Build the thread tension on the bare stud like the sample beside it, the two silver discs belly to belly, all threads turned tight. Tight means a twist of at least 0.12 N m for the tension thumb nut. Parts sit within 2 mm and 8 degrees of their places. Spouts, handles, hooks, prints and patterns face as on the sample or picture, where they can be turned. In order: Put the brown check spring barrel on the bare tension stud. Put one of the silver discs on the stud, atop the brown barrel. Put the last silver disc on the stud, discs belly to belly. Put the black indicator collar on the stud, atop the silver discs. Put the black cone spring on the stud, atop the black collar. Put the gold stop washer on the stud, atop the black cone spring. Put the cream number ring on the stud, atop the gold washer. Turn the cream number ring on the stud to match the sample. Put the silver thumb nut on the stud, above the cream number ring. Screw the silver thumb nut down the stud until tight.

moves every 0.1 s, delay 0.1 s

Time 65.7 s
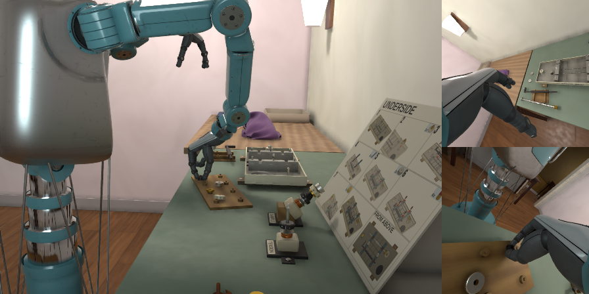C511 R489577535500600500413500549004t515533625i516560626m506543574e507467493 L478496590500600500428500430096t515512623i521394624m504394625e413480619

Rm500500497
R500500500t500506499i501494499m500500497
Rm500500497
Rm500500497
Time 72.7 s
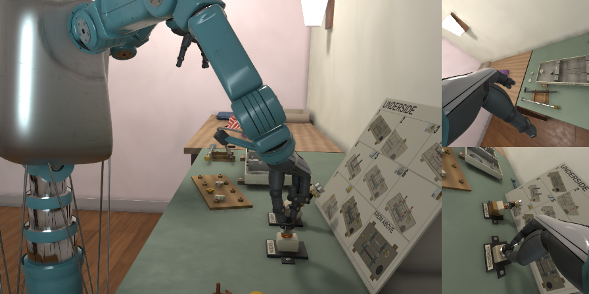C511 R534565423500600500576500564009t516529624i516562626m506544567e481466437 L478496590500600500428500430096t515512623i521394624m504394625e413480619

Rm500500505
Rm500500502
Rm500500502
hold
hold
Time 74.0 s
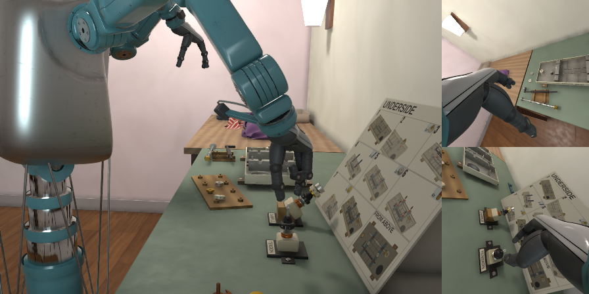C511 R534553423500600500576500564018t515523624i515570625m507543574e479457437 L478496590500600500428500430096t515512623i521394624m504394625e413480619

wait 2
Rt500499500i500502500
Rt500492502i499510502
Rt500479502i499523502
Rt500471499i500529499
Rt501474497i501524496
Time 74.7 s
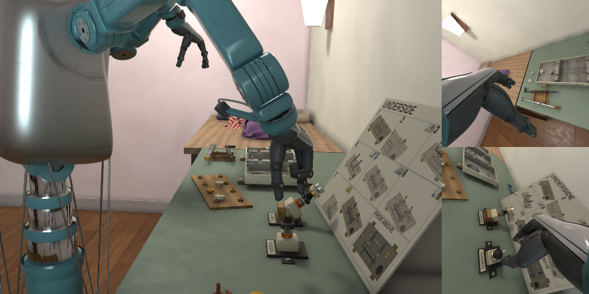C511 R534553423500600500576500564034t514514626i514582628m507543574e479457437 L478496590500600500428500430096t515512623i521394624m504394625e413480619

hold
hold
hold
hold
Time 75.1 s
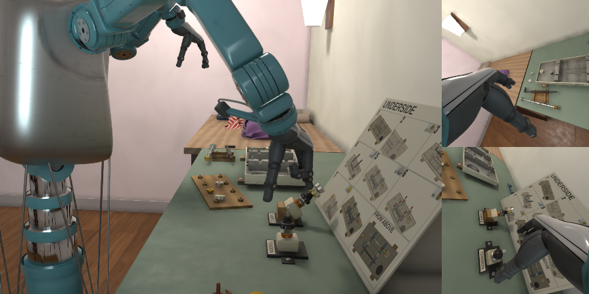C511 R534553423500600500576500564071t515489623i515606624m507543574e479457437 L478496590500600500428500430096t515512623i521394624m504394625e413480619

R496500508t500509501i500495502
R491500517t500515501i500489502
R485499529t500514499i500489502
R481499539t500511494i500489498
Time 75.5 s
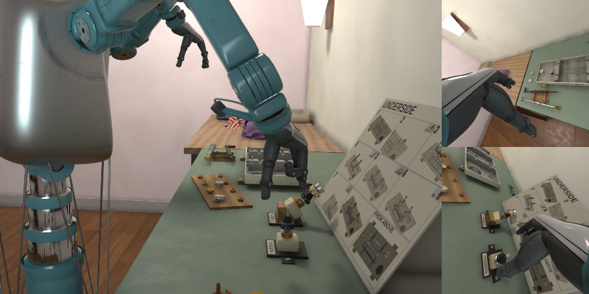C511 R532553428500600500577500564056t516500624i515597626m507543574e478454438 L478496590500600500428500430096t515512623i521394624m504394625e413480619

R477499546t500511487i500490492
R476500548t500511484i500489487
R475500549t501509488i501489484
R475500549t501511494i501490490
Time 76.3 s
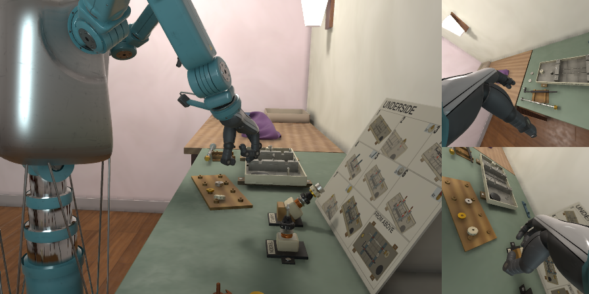C511 R513553468500600500576500564021t517523606i517574608m507543574e461446430 L478496590500600500428500430096t515512623i521394624m504394625e413480619

R477502546t500500501m500500501e483542480
R477504548t500499500i500499500e494544487
R478512546t500503499i500498499m500500498e507546494
R480521542t500500499i500499500m500501500e519546502
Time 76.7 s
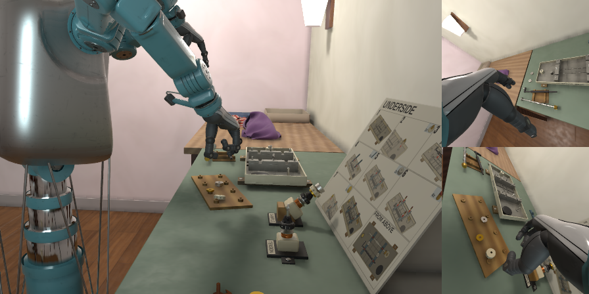C511 R503555489500600500576500565019t517523607i517571608m507543574e452464422 L478496590500600500428500430096t515512623i521394624m504394625e413480619

R485531533t500500499i500497499m500500499
R489538523t500501500i500497499m500500498e534526514
R493536513500499500500t500500501i500500501m500500501e533514516
R497529506i500501501e527507514
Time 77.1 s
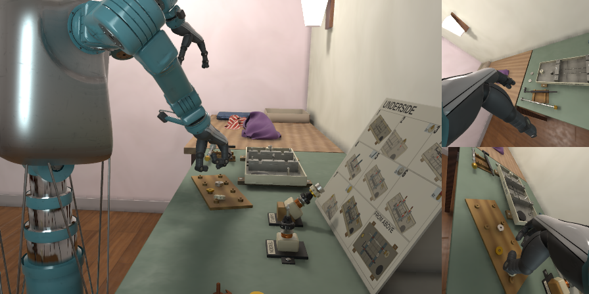C511 R497568501500600500576500565016t517525606i517568607m507543572e463480424 L478496590500600500428500430096t515512623i521394624m504394625e413480619

R499521501e518504510
R499514500e511501508
R500507500e507500505
R500503500e505498503
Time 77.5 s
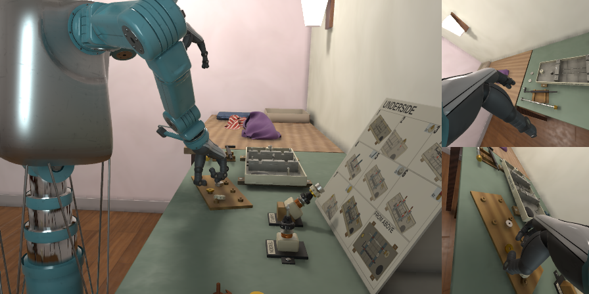C511 R497576502500600500575500566017t517524607i517569608m507544574e472482429 L478496590500600500428500430096t515512623i521394624m504394625e413480619

hold
hold
hold
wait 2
R500505500
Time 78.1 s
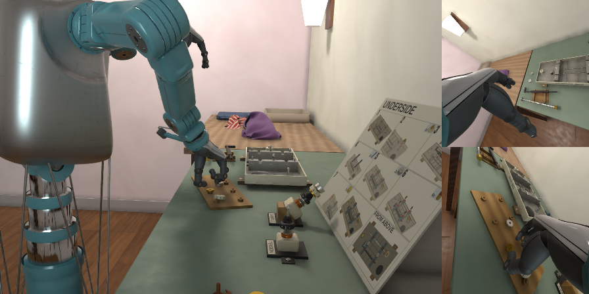C511 R497577502500600500575500566017t517524607i517569608m507544574e473482430 L478496590500600500428500430096t515512623i521394624m504394625e413480619

R500509500
R501510501e513500509
R501509500
R500508500
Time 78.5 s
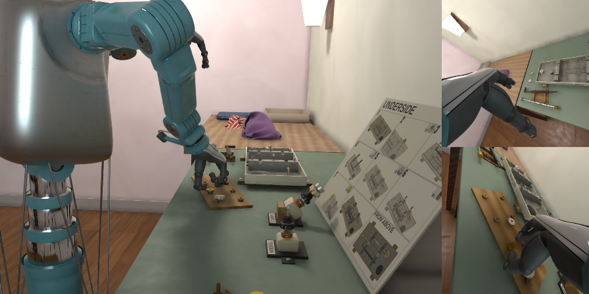C511 R497579502500600500575500566017t517524607i517569608m507544574e476482432 L478496590500600500428500430096t515512623i521394624m504394625e413480619

R500505500
R500503500e506499504
Re505498504
R500501500
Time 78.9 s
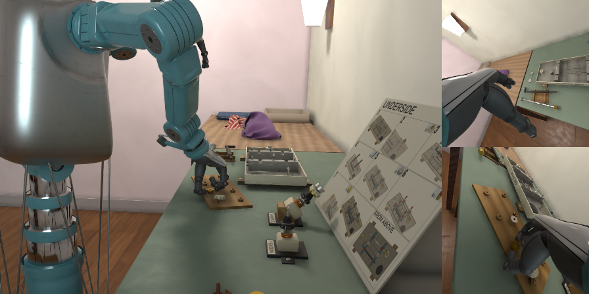C511 R497582502500600500576500566017t517524607i517569608m507544574e479482434 L478496590500600500428500430096t515512623i521394624m504394625e413480619

hold
hold
Rt500503500i500497500
Rt501505500i501495500
Ri501495500
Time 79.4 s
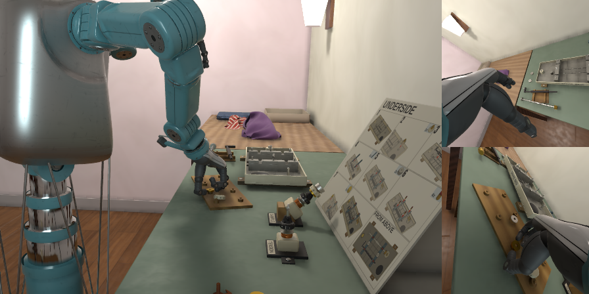C511 R497582502500600500576500566017t517525607i517569608m507544574e480482435 L478496590500600500428500430096t515512623i521394624m504394625e413480619

Ri501495500
Rt500502500i500495500
Rt499497500i500495500
Rt500499499i500499499
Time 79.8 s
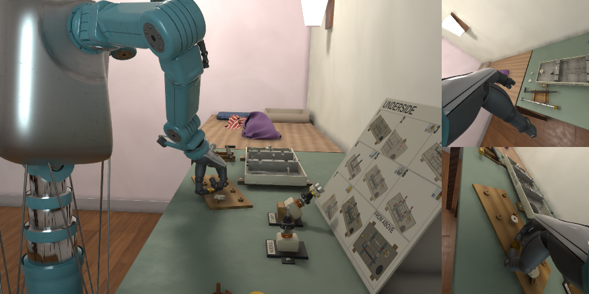C511 R497582502500600500575500566009t517529607i518563608m507544574e480482435 L478496590500600500428500430096t515512623i521394624m504394625e413480619

Rt500502498i500498498m500500497
hold
Rt501504499i501497499m500500497
Rm500500497
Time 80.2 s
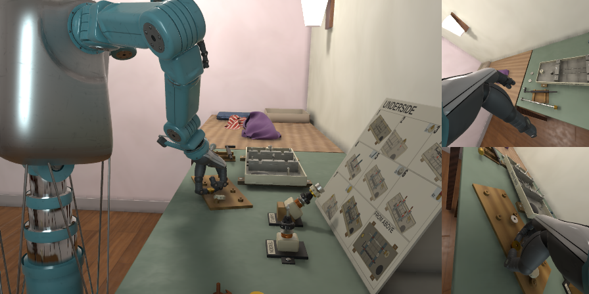C511 R497582502500600500576500566009t517529606i518561607m507544572e480482435 L478496590500600500428500430096t515512623i521394624m504394625e413480619

Rm500500497
Rm500500497
Rt499502499i500496498m500500497
R500498500
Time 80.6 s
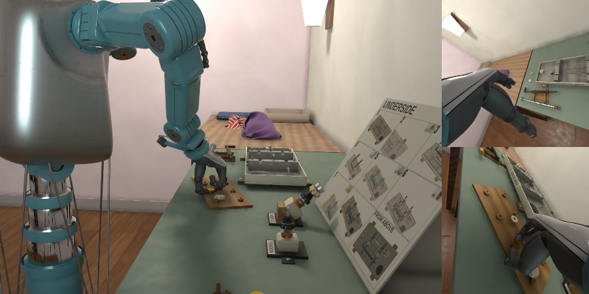C511 R497582502500600500575500566007t518530606i518562608m507544568e480482435 L478496590500600500428500430096t515512623i521394624m504394625e413480619

R500496500m500500497
R500490500e495495494
R500482500e490489492 Le500501500
R500469498500502500500e482484487
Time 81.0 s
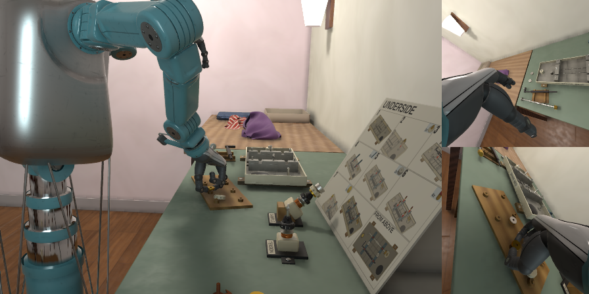C511 R497580502500600500575500566007t518531606i518562608m507544565e478481433 L478496590500600500428500430096t515512623i521394624m504394625e413479619

R502459495500504500500
R507455487500505500500
R511458477500507500500
R516467467500508500500
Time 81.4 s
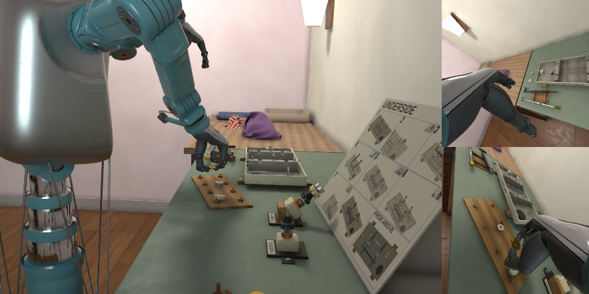C511 R498564500500600500579500562007t518531606i518562608m507544565e468473427 L478496590500600500428500430096t515512623i521394624m504394625e413480619

R520477460500509500500
R523488455500510500500
R524495453500511500500
R525499452500512500500
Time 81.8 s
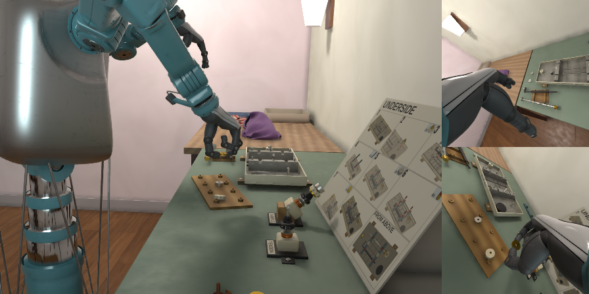C511 R506554483500600500586500551007t518531606i518562608m507544565e454460423 L478496590500600500428500430096t515512623i521394624m504394625e413480619

R525500452500512500500
R524501452500512500500
R523501453500511500500
R523500453500511500500
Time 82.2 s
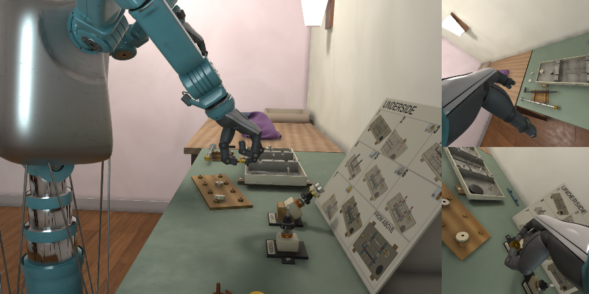C511 R515553463500600500593500536007t518531606i518562608m507544565e452454424 L478496590500600500428500430096t515512623i521394624m504394625e413480619

R524500452500511500500
R524500452500510499500
R524501453499509499500
R522504456499507500500
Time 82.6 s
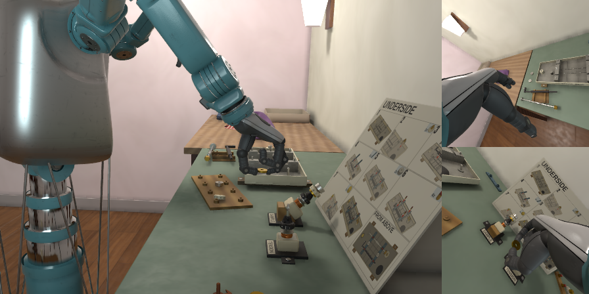C511 R525554442500600501598500521007t518531606i518562608m507544565e456451426 L478496590500600500428500430096t515512623i521394624m504394625e413480619

R520507461500506500500
R515510471500504500500
R510512481499503500500
R505511489
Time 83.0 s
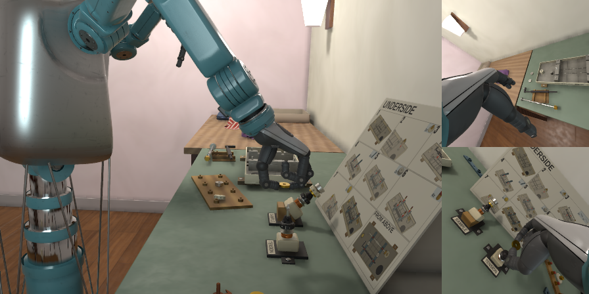C511 R533556425500600501599500512007t518531606i518562608m507544565e464453429 L478496590500600500428500430096t515512623i521394624m504394625e413480619

R502508495
R500505499
R500503500
R500501500
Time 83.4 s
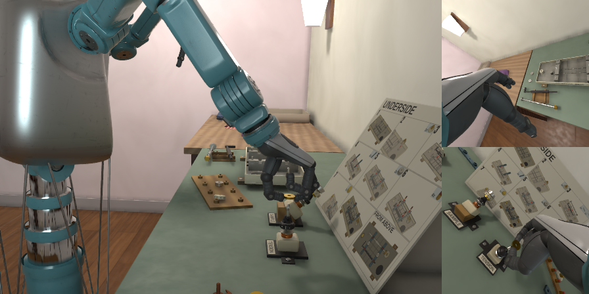C511 R534560422500600500599500511007t518531606i518562608m507544565e466457429 L478496590500600500428500430096t515512623i521394624m504394625e413480619

hold
hold
R499503501
R499506502
R499507501
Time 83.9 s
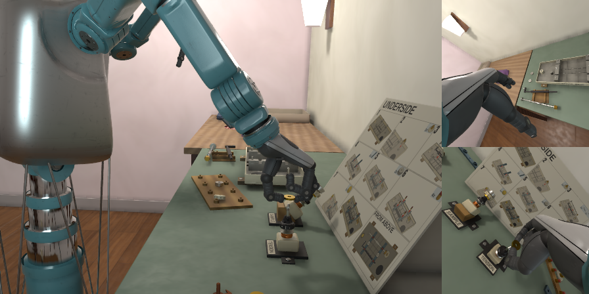C511 R534561422500600500599500510007t518531606i518562608m507544565e466458429 L478496590500600500428500430096t515512623i521394624m504394625e413480619

R500505500
R500504500
R500504500
R500506500
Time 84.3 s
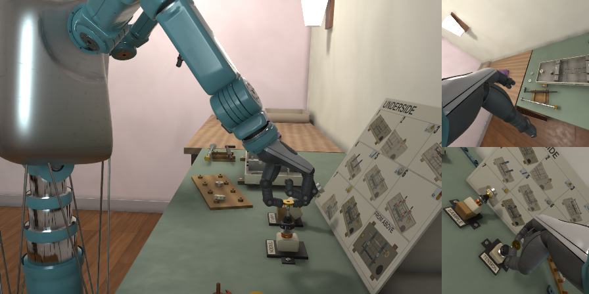C511 R534563423500600500599500511007t518531606i518562608m507544565e466460428 L478496590500600500428500430096t515512623i521394624m504394625e413480619

R500509500
R500510500
R500510500
R500507500
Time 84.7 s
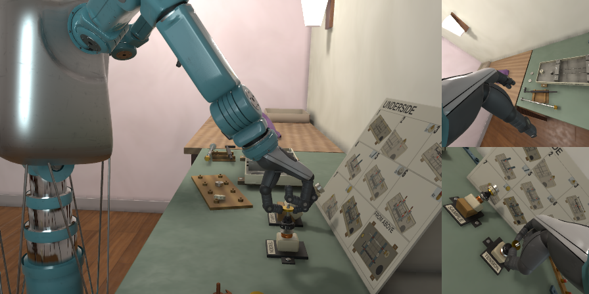C511 R534566423500600500599500511007t518531606i518562608m507544565e466463427 L478496590500600500428500430096t515512623i521394624m504394625e413480619

R500504500t499501500m500501500
Rt499500500i500499500m500501500
Rt500499500i500501500m500499500
Rt500499499i500501500m500499500
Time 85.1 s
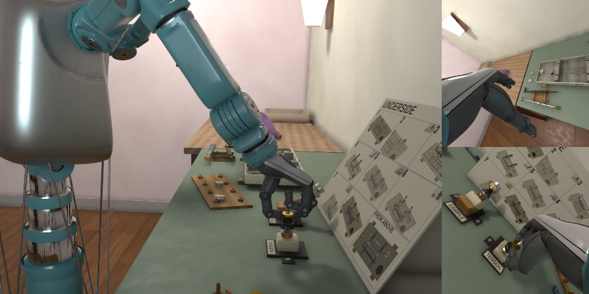C511 R534568423500600500599500511008t517530607i518562608m507544564e466465427 L478496590500600500428500430096t515512623i521394624m504394625e413480619

Rt500498500i500502500
Rt500497500i500502499
Rt500494500i499506499m500500502
Ri499506500m500500505
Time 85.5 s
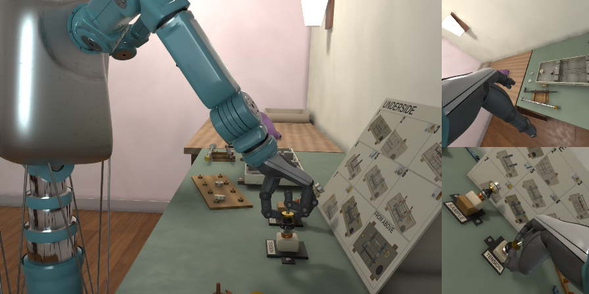C511 R534568423500600500599500511011t517528606i518564608m507544565e466465427 L478496590500600500428500430096t515512623i521394624m504394625e413480619

Rm500500506
Rm500500506
Rm500500505
Rt499501500
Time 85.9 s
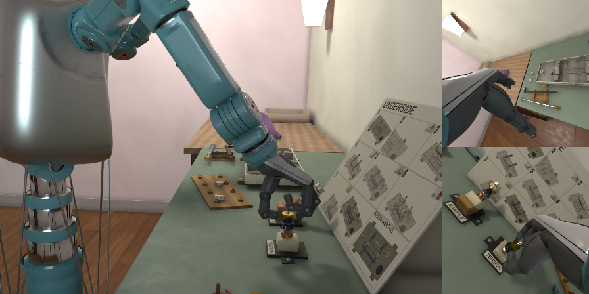C511 R534568423500600500599500511019t517523606i517570608m507543571e466465427 L478496590500600500428500430096t515512623i521394624m504394625e413480619

hold
hold
R500491500t500497500i500503500
R499481501
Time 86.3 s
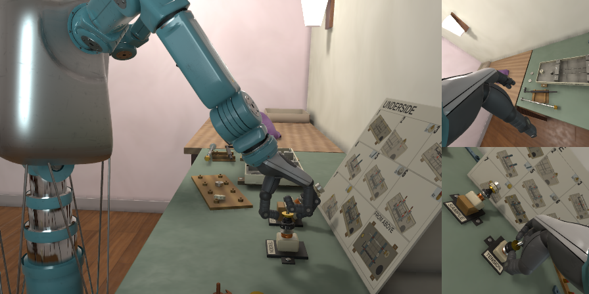C511 R534568423500600500599500511018t517524606i517570608m507543574e466465427 L478496590500600500428500430096t515512623i521394624m504394625e413480619

R496469507t500497500
R492464517499501500500
R485473531497503499500
R478488544496506499500
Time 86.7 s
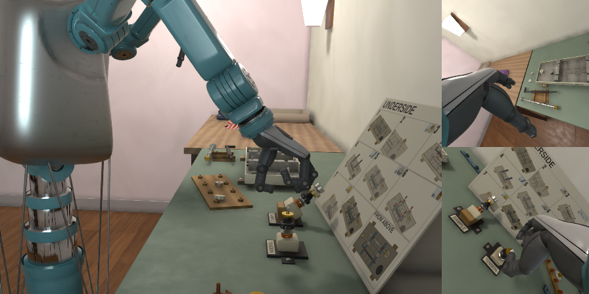C511 R532555428500600498600500509023t517521606i517573608m507543574e463454428 L478496590500600500428500430096t515512623i521394624m504394625e413480619

R475497550495509500500
R475501551494511501500
R475504552492512501500
R476506552492513501500
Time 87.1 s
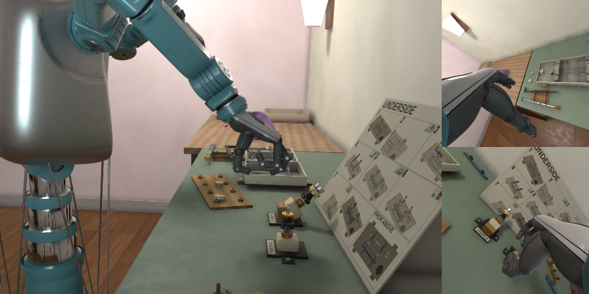C511 R522554449499600490600500495023t517520606i517573608m507543574e450459422 L478496590500600500428500430096t515512623i521394624m504394625e413480619

R476508550492514501500
R476512549492515502500
R477515548493514502500
R477519546494513502500
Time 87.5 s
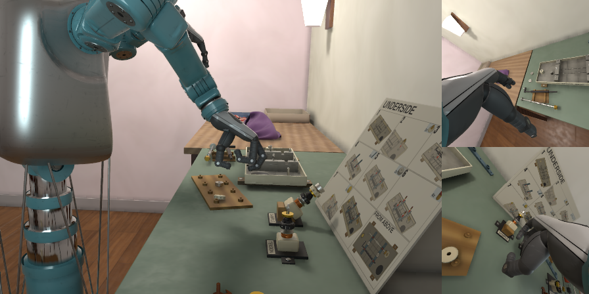C511 R512558470495598480597500475023t517520606i517573608m507543574e465470426 L478496590500600500428500430096t515512623i521394624m504394625e413480619

R479524541495511501500
R483528535496509501500
R488529523498507501500
R493525514
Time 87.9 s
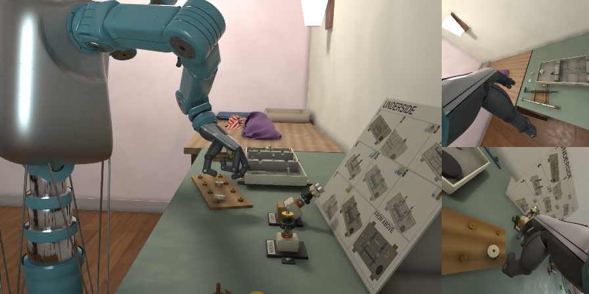C511 R504568487490596475592500461023t517520606i517573608m507543574e489483444 L478496590500600500428500430096t515512623i521394624m504394625e413480619

R497519506500502500500
R499512502
R500507500
hold
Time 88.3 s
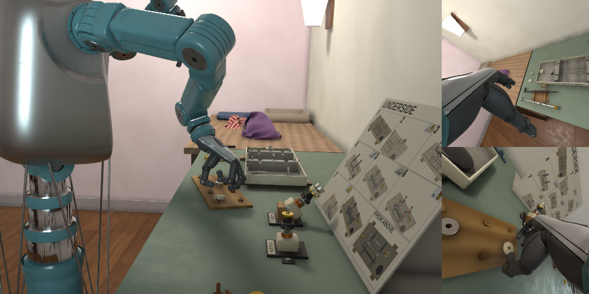C511 R503576489489596475591500458023t517520606i517573608m507543574e494489452 L478496590500600500428500430096t515512623i521394624m504394625e413480619

hold
R500500500
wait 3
R500504499500497500500
R499509498501494500500
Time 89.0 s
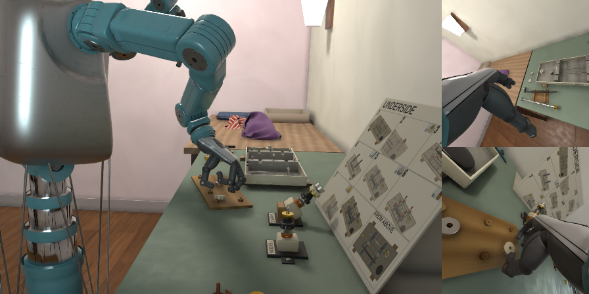C511 R503576489489596475591500459023t517520606i517573608m507543574e494489452 L478496590500600500428500430096t515512623i521394624m504394625e413480619

R499510497
R499509498
R499507499
R500505499
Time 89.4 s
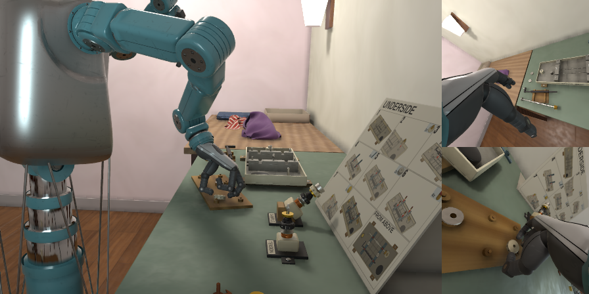C511 R503580488490596476593500463023t517520606i517573608m507543574e494490452 L478496590500600500428500430096t515512623i521394624m504394625e413480619

R500503499
hold
hold
Rt500503500i500497500
Rt500505500i500495500
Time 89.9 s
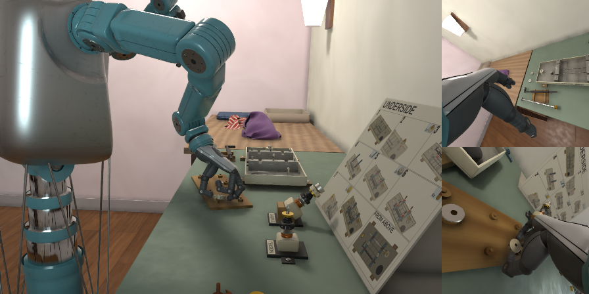C511 R502581488490596476593500463023t517520606i517573608m507543574e494490452 L478496590500600500428500430096t515512623i521394624m504394625e413480619

Ri500495500
Ri501495500
Rt501502500i501495500
Ri501495500
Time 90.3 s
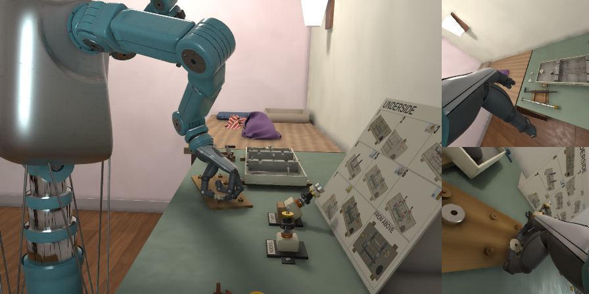C511 R502581488490596476593500463016t517525606i517568608m507543574e494490452 L478496590500600500428500430096t515512623i521394624m504394625e413480619

Rt500499499i500499499
Rt499501499i500498498m500500498
Rt500504499i501497498m500500497
Ri500497499m500500497
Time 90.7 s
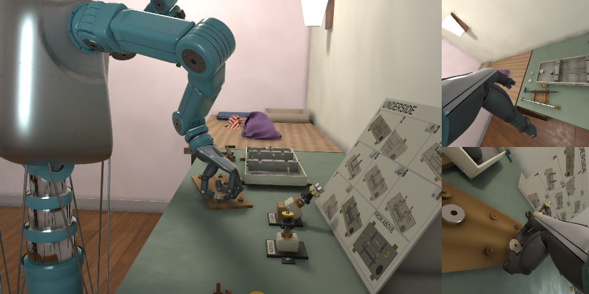C511 R502581488490596476593500463015t517525606i518565607m507543573e494490452 L478496590500600500428500430096t515512623i521394624m504394625e413480619

Rt500505499i500495499m500500497
Ri501494498m500500497
Rm500500497
Rm500500497
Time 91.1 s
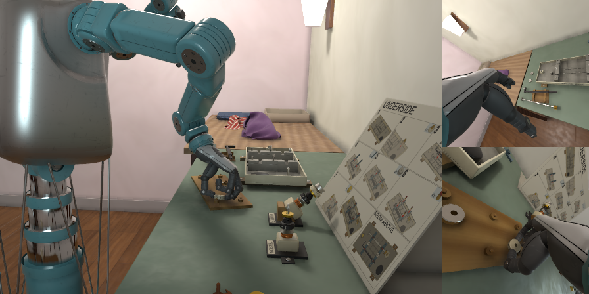C511 R502581488490596476593500463013t517527606i517565608m507543569e494490452 L478496590500600500428500430096t515512623i521394624m504394625e413480619

R500499500
R500497500m500500497
R500490500
R501482498500501500500
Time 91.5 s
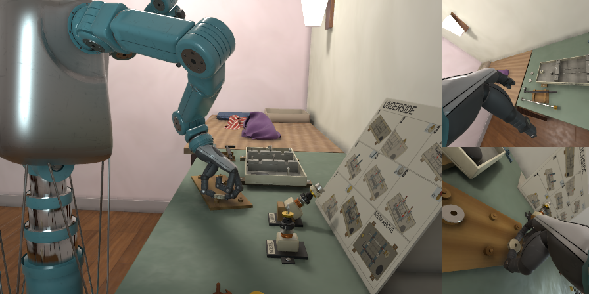C511 R502581488490596476593500463013t517527607i518566608m507543566e494490452 L478496590500600500428500430096t515512623i521394624m504394625e413480619

R505473491500506500500t500504498m500501498
R509467482501513500500
R514466472502519499500
R518470464503524498500
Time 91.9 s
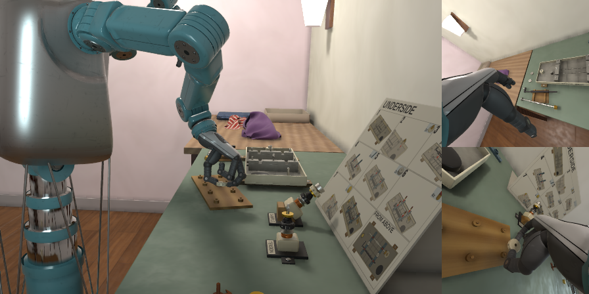C511 R504570484488597477589500455013t517527606i518566608m507544563e490484445 L478496590500600500428500430096t515512623i521394624m504394625e413480619

R521475458504528496500e472484470
R522478456505530495500e470489473
R521483456505532494500
R521486456504533494500
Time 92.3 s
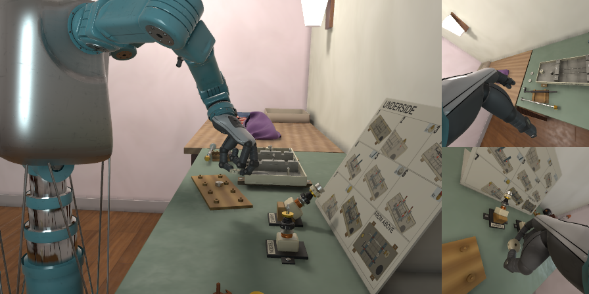C511 R512559468486598489565500424013t517527606i518566608m507544563e478477433 L478496590500600500428500430096t515512623i521394624m504394625e413480619

R522490455503533493500
R522493454502532492500
R522496453501531493500
R523498454500528494500
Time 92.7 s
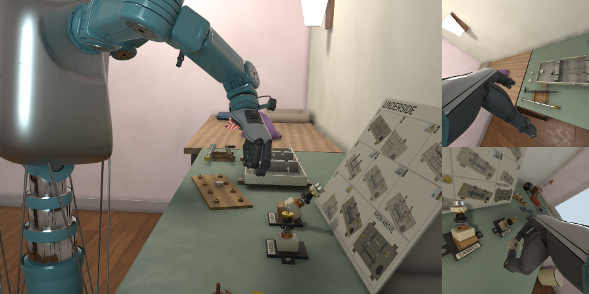C511 R521554449494600499522501402013t517527606i518566608m507544563e471475428 L478496590500600500428500430096t515512623i521394624m504394625e413480619

R522500458500523496500
R519501463499518498500
R515502470499513499500e508506505
R511503478499508499500
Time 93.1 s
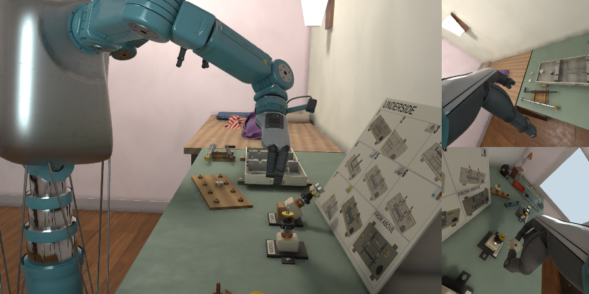C511 R530554430499600501486501401013t517527606i518566608m507544563e473475429 L478496590500600500428500430096t515512623i521394624m504394625e413480619

R507504486
R504504492499501500500
R502503496500501500500
R501502499
